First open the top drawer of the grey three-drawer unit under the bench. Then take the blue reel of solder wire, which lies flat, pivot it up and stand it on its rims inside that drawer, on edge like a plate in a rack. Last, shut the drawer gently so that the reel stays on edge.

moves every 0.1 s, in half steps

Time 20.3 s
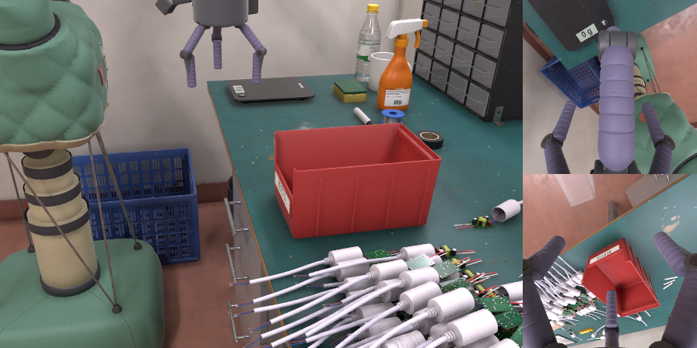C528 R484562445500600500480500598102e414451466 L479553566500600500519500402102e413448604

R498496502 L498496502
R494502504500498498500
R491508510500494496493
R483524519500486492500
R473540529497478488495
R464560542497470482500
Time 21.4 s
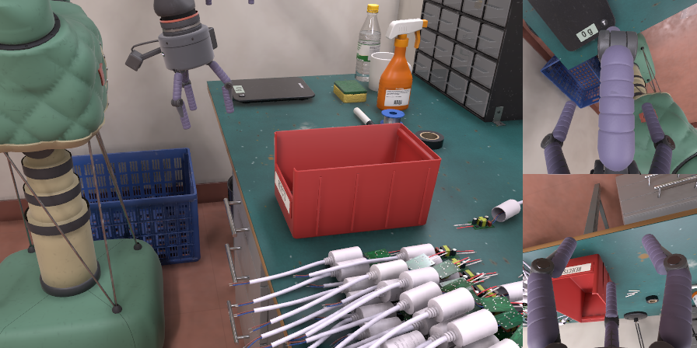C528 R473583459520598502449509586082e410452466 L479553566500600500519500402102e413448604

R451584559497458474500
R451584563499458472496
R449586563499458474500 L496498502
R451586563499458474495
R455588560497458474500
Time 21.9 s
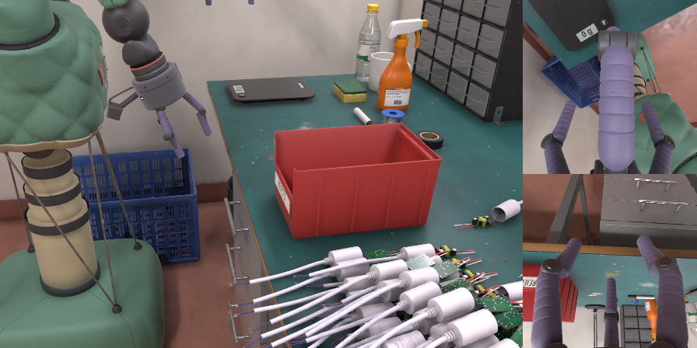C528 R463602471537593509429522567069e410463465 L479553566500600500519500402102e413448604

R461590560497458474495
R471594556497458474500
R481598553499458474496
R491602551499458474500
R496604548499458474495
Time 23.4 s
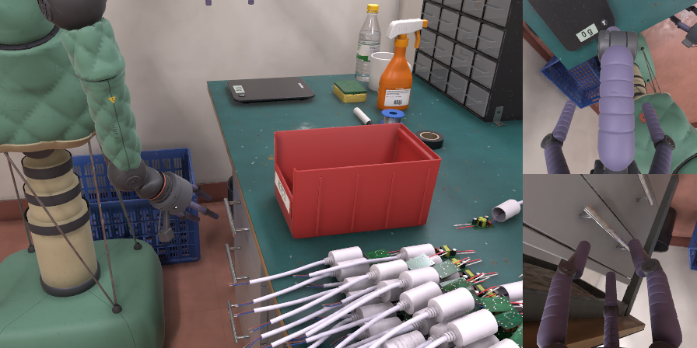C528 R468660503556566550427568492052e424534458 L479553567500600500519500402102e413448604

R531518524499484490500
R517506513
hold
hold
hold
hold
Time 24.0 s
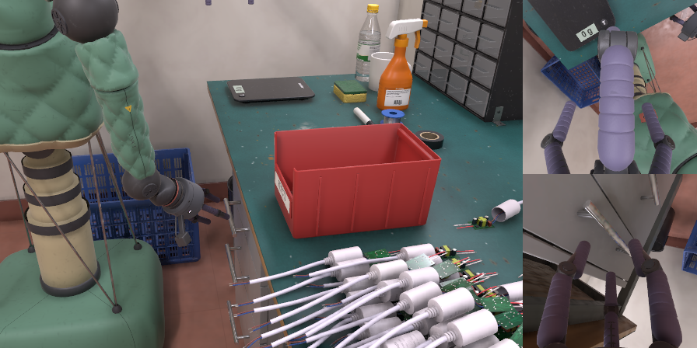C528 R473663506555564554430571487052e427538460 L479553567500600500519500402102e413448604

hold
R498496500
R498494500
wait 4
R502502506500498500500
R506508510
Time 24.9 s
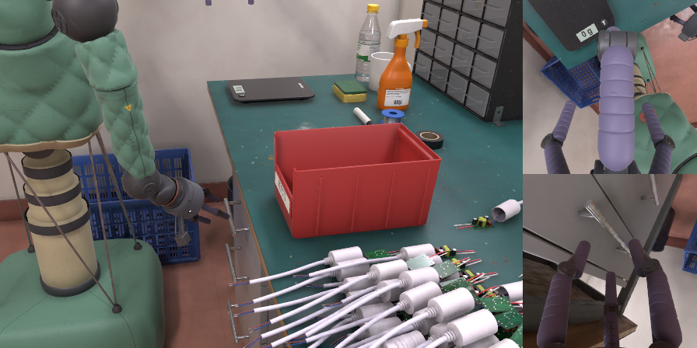C528 R473663506555564554430571487052e427538460 L479553566500600500519500402102e413448604

R517520519
R525528525498500498500
R532538532
R534540536
R532538534
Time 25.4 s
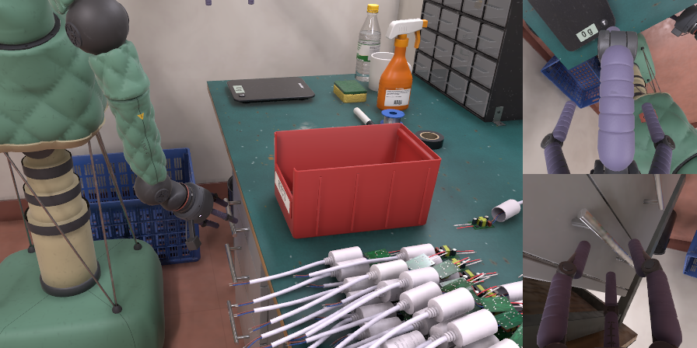C528 R478670511555564554431571486052e430545465 L479553567500600500519500402102e413448604

R527530527
R517520519
R511512511
hold
R500500504
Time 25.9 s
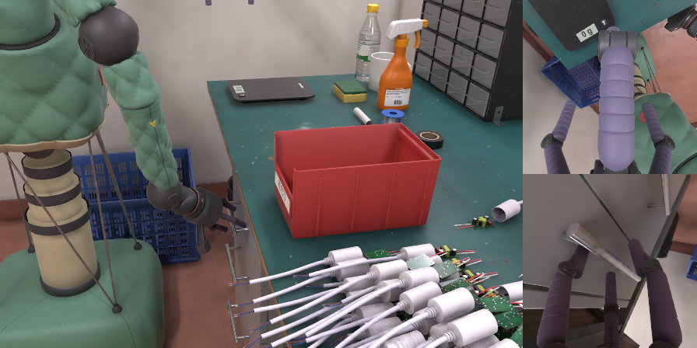C528 R482675515555564554431571486052e433551470 L479553566500600500519500402102e413448604

hold
R498496502500498500460
R498496502500498500460
R498496502500500500460
hold
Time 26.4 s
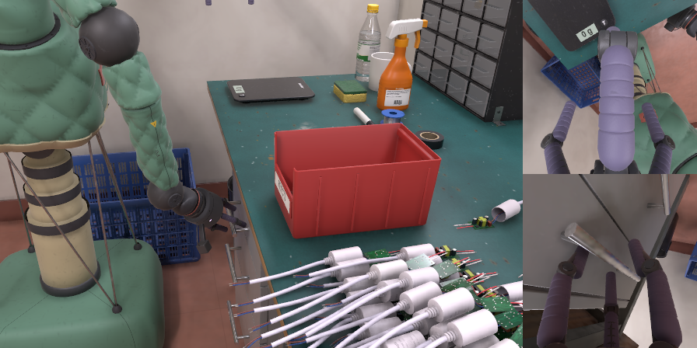C528 R482675515554564554431571486050e433551470 L479553567500600500519500402102e413448604

hold
R500496500500500500460
R500496500500500500470
hold
R498498498
R494498498
R488498497
R470498494
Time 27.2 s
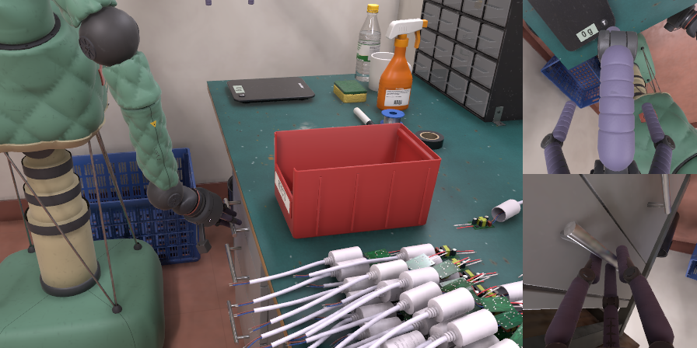C528 R482675515555564554431571486020e433551470 L479553567500600500519500402102e413448604

R445498489
R415498482
R385498478
R371498475
R370498473 L498496502
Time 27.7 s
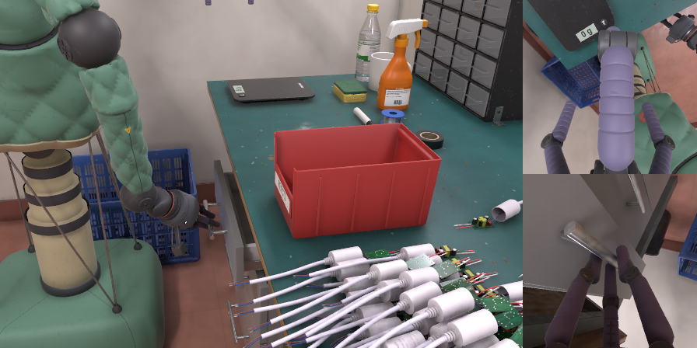C528 R466675512555564554431571486020e424550463 L479553566500600500519500402102e413448604

R368498473
R366498473 L500498502
R366498473
R366498473
R366498473 L496496502
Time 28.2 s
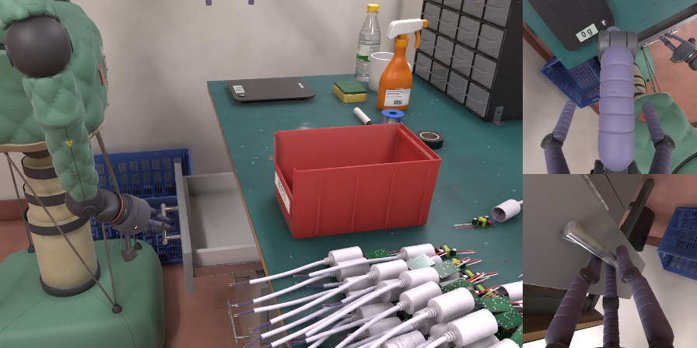C528 R439675507555564554431571486020e406551452 L479553566500600500519500402102e413448603

R368498473
R377498474
R391498477
R417498482
R441498487498500500528
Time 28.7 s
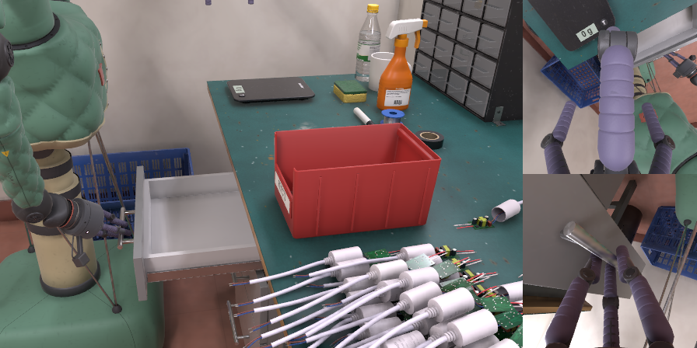C528 R415675502555563555431571486020e386552445 L479553567500600500519500402102e413448604

R466498492
hold
hold
hold
R498496502
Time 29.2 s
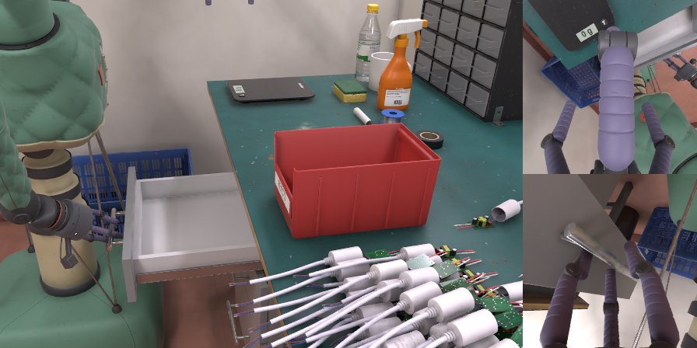C528 R411675501555564554431571486048e382552444 L479553566500600500519500402102e413448604

hold
hold
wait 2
R496492496
R490486493
R483472487
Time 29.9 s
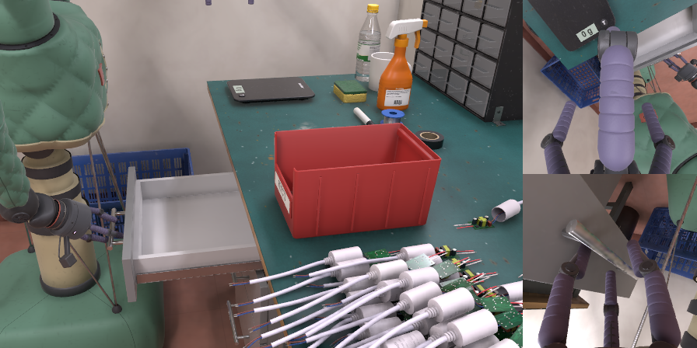C528 R410674500555564554431571486048e382551443 L479553567500600500519500402102e413448604

R479456487498500498500
R480432495496498494500
R484412507492496490500
R495394522489496487500
R508380536487494485500
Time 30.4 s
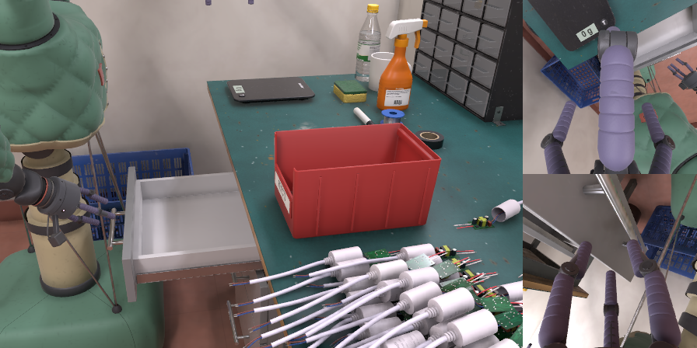C528 R407658500557564552435574481048e378539441 L479553567500600500519500402102e413448604

R528376537487494483500
R546378530487494481500
R567386519487494481500
R584392508485494481500
R598398499485494481500
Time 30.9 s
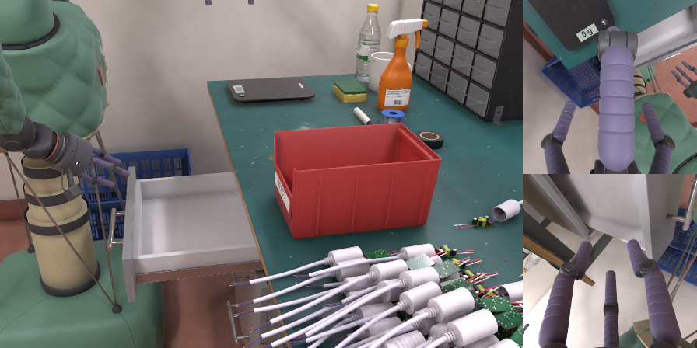C528 R419635505562562548445578470048e385517445 L479553566500600500519500402102e413448604

R604400495485494481500
R606402493485496481500
R608400493483496481500
R608400493483496481500
R610400492483496481516
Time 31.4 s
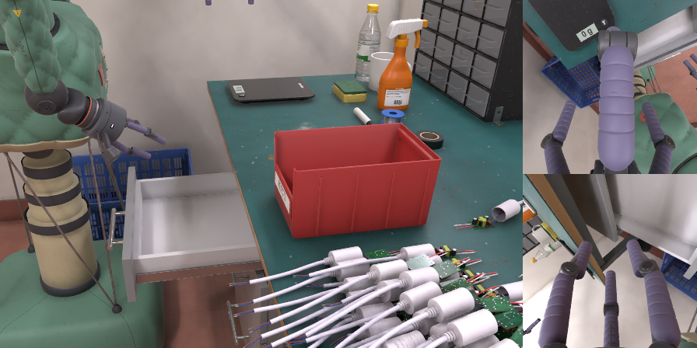C528 R442615503568559543456580459048e399496455 L479553567500600500519500402102e413448604

R608402493483496481500
R608402493483496481531
R608406495483496481500
R610412496483496483519
R614426506483496483500
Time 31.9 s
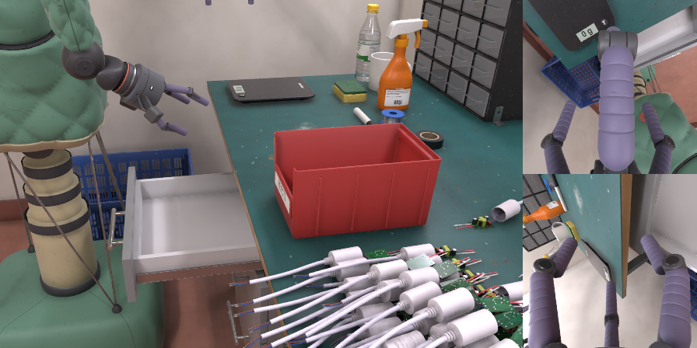C528 R465596501574556538467579448080e404478467 L479553567500600500519500402102e413448604

R619444516483496483500
R626464528481496483500
R630480537481496485500
R632490543481496485500
R632496545481496485500
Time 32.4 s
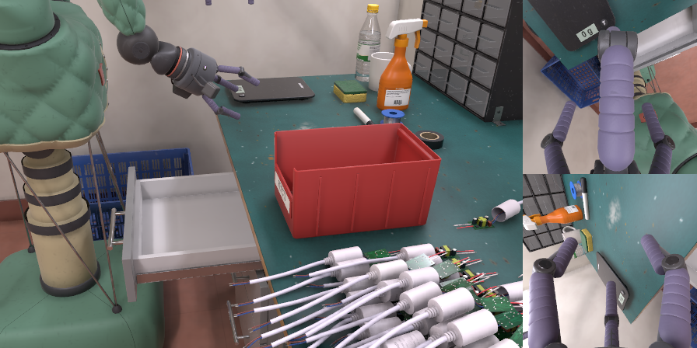C528 R492590507579552533478574437080e412477476 L479553567500600500519500402102e413448604

R632498545479496485500
R632498545479498485500
R634498545479498485500
R632498545479498487500
R634498545479498487500
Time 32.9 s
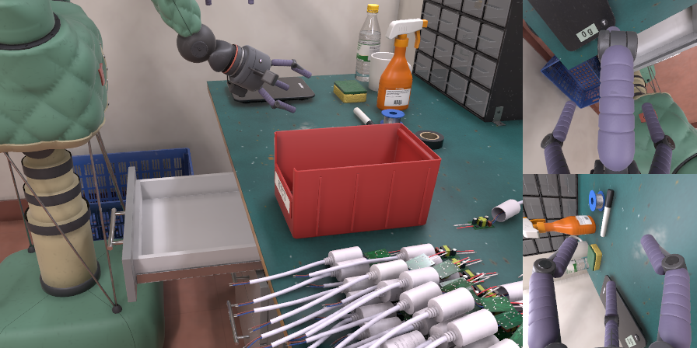C528 R520590517583548528486566426080e424485485 L479553567500600500519500402102e413448604

R632498545479498487500
R634500545479498487500
R632502545477498487500
R630508541477498487500
R622518540477500487500
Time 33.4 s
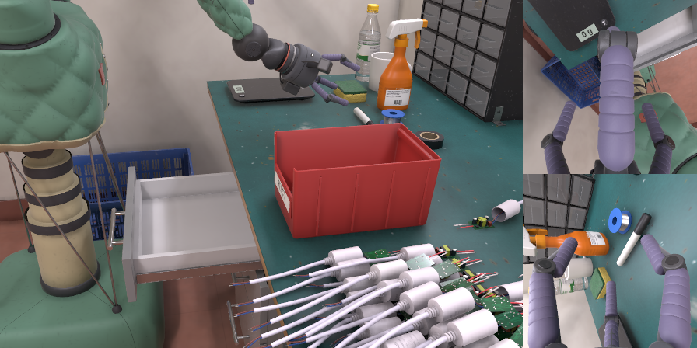C528 R549591526587544522493555417080e437497495 L479553567500600500519500402102e413448604

R608530533479500489500
R589540526482500491500
R565540515486500493500
R540534508490500495500
R520522503
